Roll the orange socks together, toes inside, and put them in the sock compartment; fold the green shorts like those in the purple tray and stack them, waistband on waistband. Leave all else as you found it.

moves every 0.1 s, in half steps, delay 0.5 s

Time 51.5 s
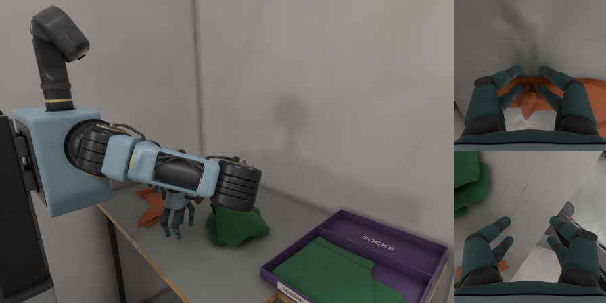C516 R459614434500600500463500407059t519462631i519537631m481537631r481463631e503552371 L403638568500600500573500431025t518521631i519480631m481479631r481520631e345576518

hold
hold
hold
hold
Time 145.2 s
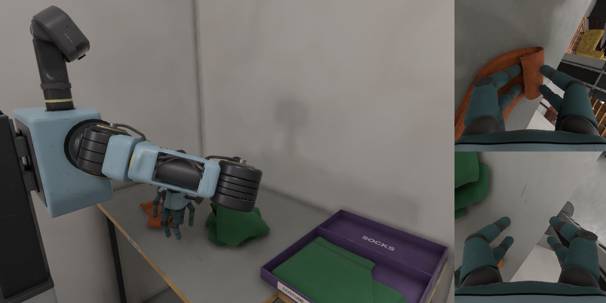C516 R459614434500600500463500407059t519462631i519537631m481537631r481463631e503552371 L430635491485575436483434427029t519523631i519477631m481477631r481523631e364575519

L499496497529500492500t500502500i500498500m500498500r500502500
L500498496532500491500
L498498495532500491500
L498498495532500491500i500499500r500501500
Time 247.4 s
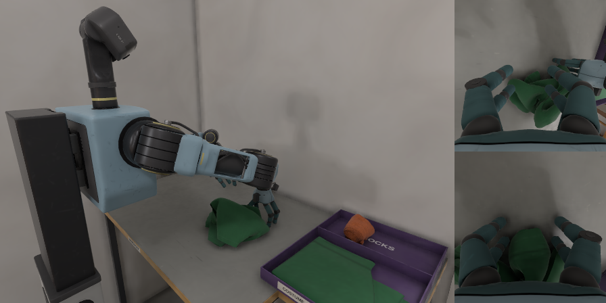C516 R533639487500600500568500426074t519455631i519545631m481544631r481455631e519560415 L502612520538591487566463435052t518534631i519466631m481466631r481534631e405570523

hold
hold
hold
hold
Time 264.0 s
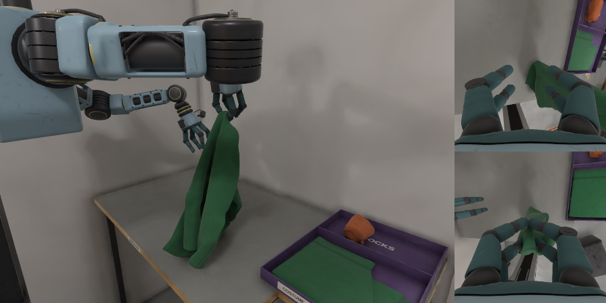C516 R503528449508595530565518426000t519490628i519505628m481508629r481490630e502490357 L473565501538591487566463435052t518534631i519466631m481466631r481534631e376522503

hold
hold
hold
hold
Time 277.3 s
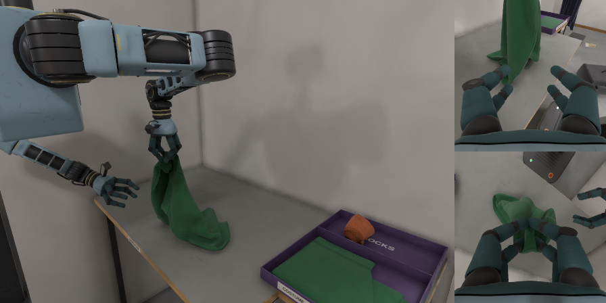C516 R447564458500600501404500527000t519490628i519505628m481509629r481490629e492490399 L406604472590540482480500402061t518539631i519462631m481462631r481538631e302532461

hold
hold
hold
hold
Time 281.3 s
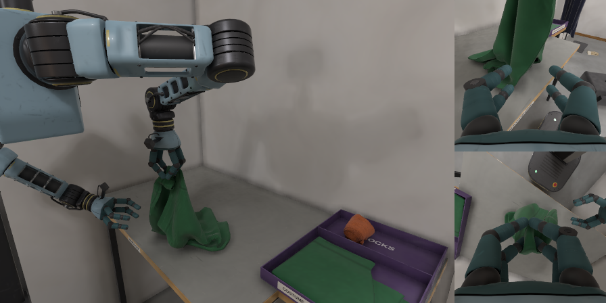C516 R454568434500600500404500528000t519490628i519505628m481509629r481490629e501489379 L413615454594531486485500401056t518537631i519464631m481463631r481536631e311543442

hold
R501482503
R502464505
R503448508500498500500
R503442510e501468496
R503440510500496500500e498466499 Le501496507
R502436512
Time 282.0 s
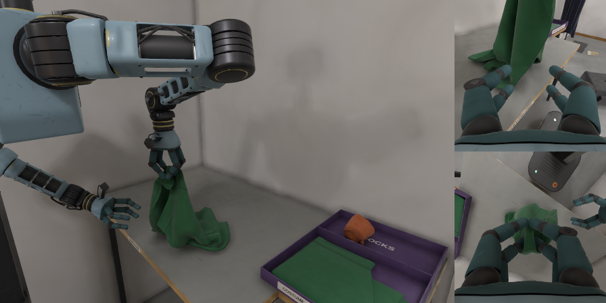C516 R454568434500600500404500528000t519490628i519505628m481509629r481490629e501489379 L413615454594531486485500401056t518537631i519464631m481463631r481536631e311543442

R502430512501496498500
R502424512
R503420510500496500500
R503418510500496500500
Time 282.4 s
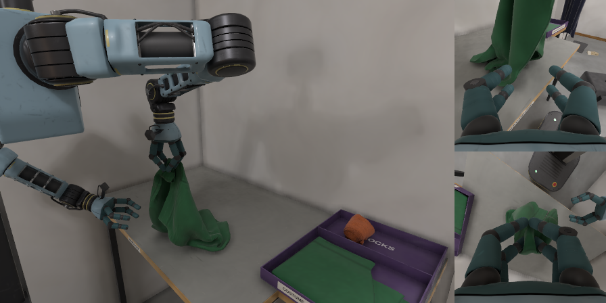C516 R454561435500600500404500528000t519490628i519505628m481509629r481490629e501486378 L413615454594531486485500401056t518537631i519464631m481463631r481536631e311543442

R503416510
R501414509500496500500
R500414511
R498414510
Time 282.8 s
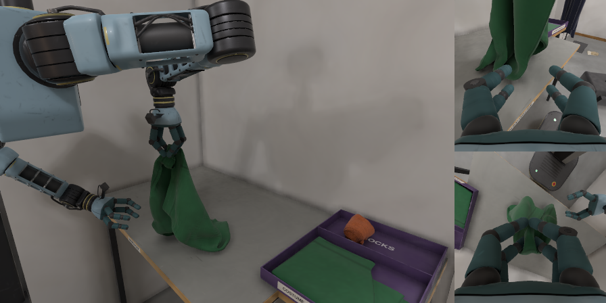C516 R455551438500600500403500526000t519490628i519505628m481509629r481490629e501480378 L413615454594531486485500401056t518537631i519464631m481463631r481536631e311542443

R499418508500498500500
R497420507
R498424506500498500500
R498428506e488466502
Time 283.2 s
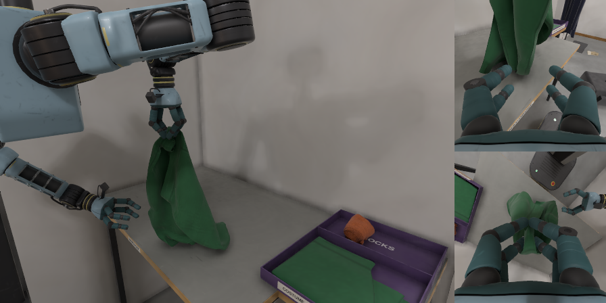C516 R456537439500600500403500524000t519490628i519505628m481509629r481490629e500475378 L413615454594531486485500401056t518537631i519464631m481463631r481536631e311542443

R499432504500498500500
R499436504501498498500
R497440503
R497446503
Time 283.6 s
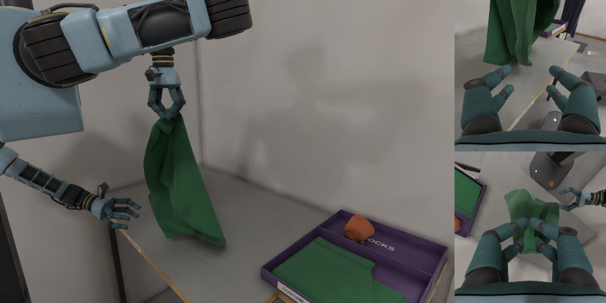C516 R456524441500600500403500522000t519490628i519505628m481509629r481490630e499470378 L413615454594531486485500401056t518537631i519464631m481463631r481536631e311542443

R497462501500498500500
R498478499
hold
hold
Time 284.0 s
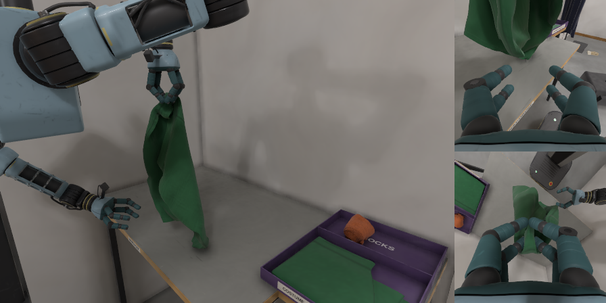C516 R456512442500600500402500521000t519490628i519505628m481509629r481490629e497464378 L413615454594531486485500401056t518537631i519464631m481463631r481536631e311542443

hold
hold
hold
hold
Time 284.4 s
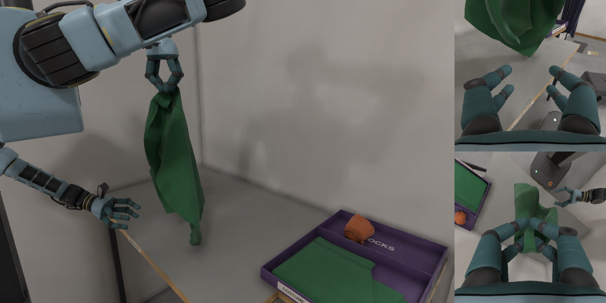C516 R456506443500600500402500520000t519490628i519505628m481509629r481490630e496462379 L413615454594531486485500401056t518537631i519464631m481463631r481536631e311542443

R496500499
hold
hold
hold
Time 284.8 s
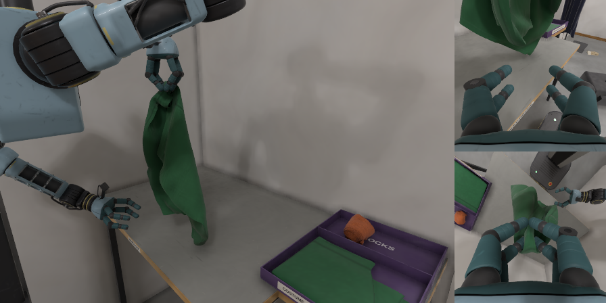C516 R456505443500600500402500520000t519490628i519505628m481509629r481490630e495462379 L413615454594531486485500401056t518537631i519464631m481463631r481536631e311542443

hold
hold
hold
hold
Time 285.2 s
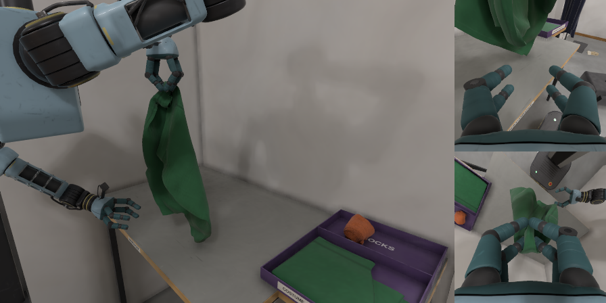C516 R455506443500600500402500520000t519490628i519505628m481509629r481490630e495462379 L413615454594531486485500401056t518537631i519464631m481463631r481536631e311542443

hold
hold
hold
hold
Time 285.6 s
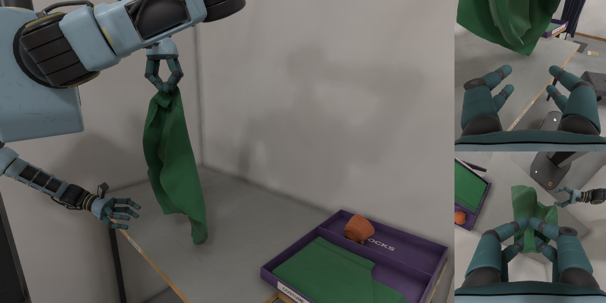C516 R455506443500600500402500520000t519490628i519505628m481509629r481490630e495462379 L413615454594531486485500401056t518537631i519464631m481463631r481536631e311542443

hold
hold
hold
hold
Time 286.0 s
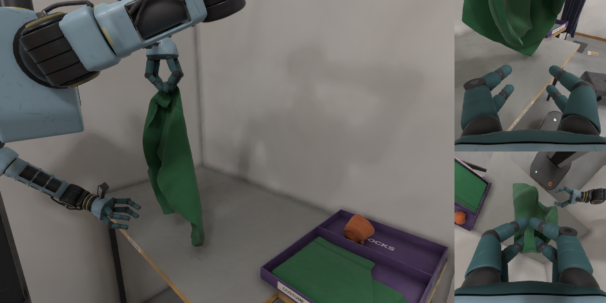C516 R455506443500600500402500520000t519490628i519505628m481509629r481490630e495462379 L413615454594531486485500401056t518537631i519464631m481463631r481536631e311542443

hold
hold
hold
hold
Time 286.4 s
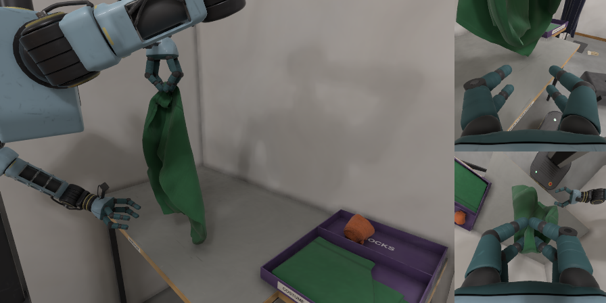C516 R455506443500600500402500520000t519490628i519505628m481509629r481490630e495462379 L413615454594531486485500401056t518537631i519464631m481463631r481536631e311542443

hold
hold
hold
hold
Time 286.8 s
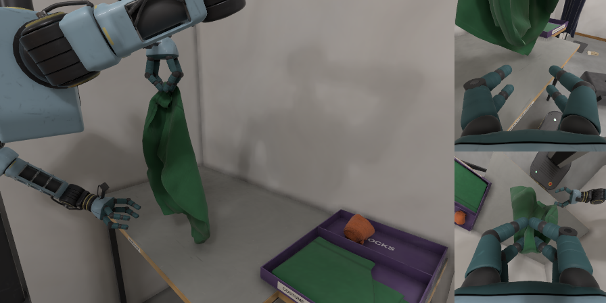C516 R455506443500600500402500520000t519490628i519505628m481509629r481490630e495462379 L413615454594531486485500401056t518537631i519464631m481463631r481536631e311542443

hold
hold
hold
hold
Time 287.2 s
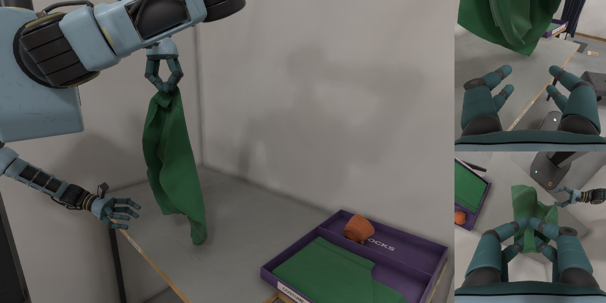C516 R455506443500600500402500520000t519490628i519505628m481509629r481490630e495462379 L413615454594531486485500401056t518537631i519464631m481463631r481536631e311542443

hold
hold
hold
hold
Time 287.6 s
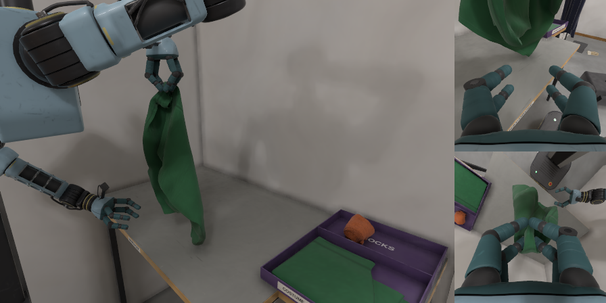C516 R455506443500600500402500520000t519490628i519505628m481509629r481490630e495462379 L413615454594531486485500401056t518537631i519464631m481463631r481536631e311542443

hold
hold
hold
hold
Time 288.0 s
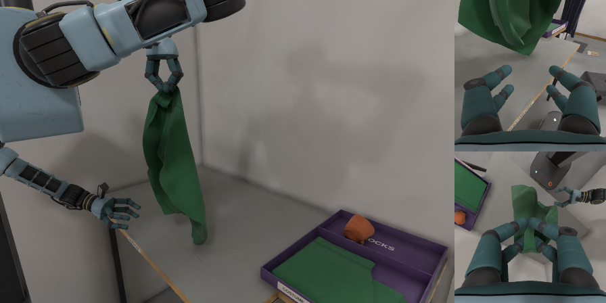C516 R455506443500600500402500520000t519490628i519505628m481509629r481490630e495462379 L413615454594531486485500401056t518537631i519464631m481463631r481536631e311542443

hold
hold
hold
hold
hold
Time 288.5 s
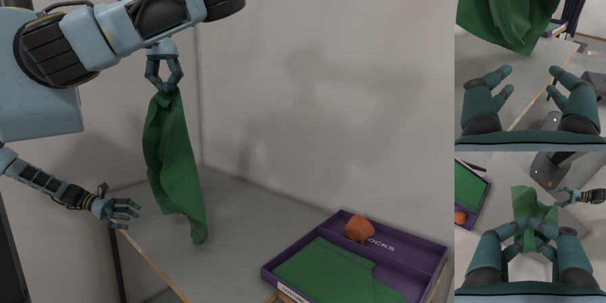C516 R455506443500600500402500520000t519490628i519505628m481509629r481490630e495462379 L413615454594531486485500401056t518537631i519464631m481463631r481536631e311542443

hold
hold
L507492503499500497500t500502500i500498500m500498500r500502500
L517484505498498495500t500504500i500496500m500496500r500504500
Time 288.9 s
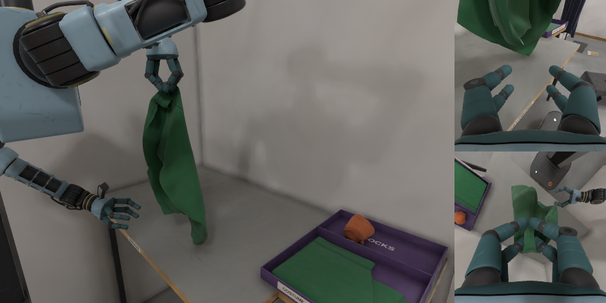C516 R455506443500600500402500520000t519490628i519505628m481509629r481490630e495462379 L413615454594531486485500401056t518537631i519464631m481463631r481536631e311542443

L525478508499498491500
L530476510497498490500t500505500i500495500m500495500r500505500
L534474511498498488500t500503500i500496500
L538474513498496488500t500505500i500494500m500494500r500506500
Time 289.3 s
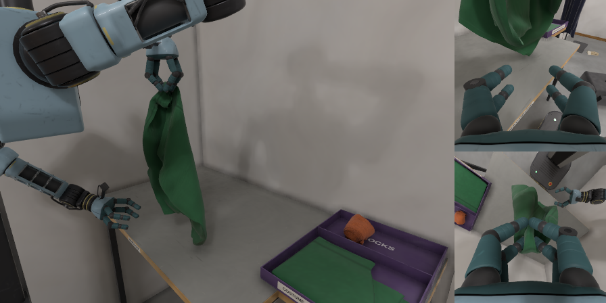C516 R455506443500600500402500520000t519490628i519505628m481509629r481490630e495462379 L413615454594531486485500401056t518537631i519464631m481463631r481536631e311542443

L542474513498496488500m500496500
L544476513499496487500t500504500i500495500m500496500r500504500
L547476517499498487500i500497500
L547478517497498486500
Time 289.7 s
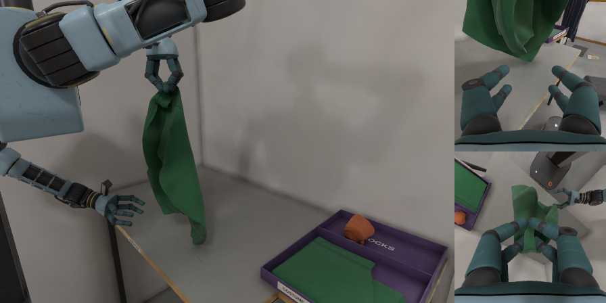C516 R455506443500600500402500520000t519490628i519505628m481509629r481490630e495462379 L417611456595527487486500401066t518542631i519460631m481459631r481541631e312543443

L547482517497498486500r500501500
L545486516497500486500
L545490511498500488500
L543494506499500491500
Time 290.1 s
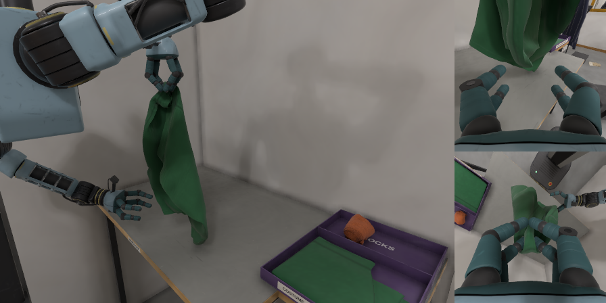C516 R455506443500600500402500520000t519490628i519505628m481509629r481490630e495462379 L424607458597520488488500401076t518546631i519454631m481454631r481546631e316546443

L539498498
L536500495501500496500
L524498494501500498500
L512498496
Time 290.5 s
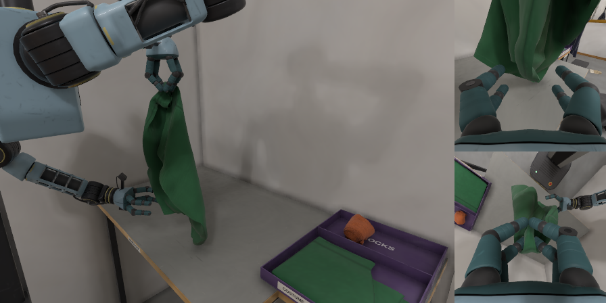C516 R455506443500600500402500520000t519490628i519505628m481509629r481490630e495462379 L432604461599512488489499401077t518547631i519453631m481454631r481546631e322549443

hold
hold
hold
hold
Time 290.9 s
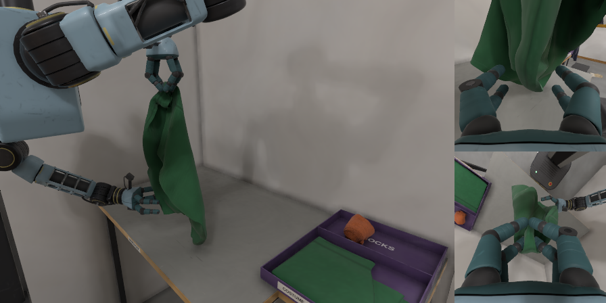C516 R455506443500600500402500520000t519490628i519505628m481509629r481490630e495462379 L439604462599509489489500401077t518547631i519453631m481454631r481546631e328552444

Lt500497500i500503500m500502500r500498500
Lt500496500i500507500m500507500r500493500
Lt500498500i500502500m500502500r500498500
Lt500494500i500509500m500509500r500490500
Lt500497500i500502500m500502500r500498500
Lt500496500i500507500m500507500r500493500
Lt500497500i500501500m500501500r500499500
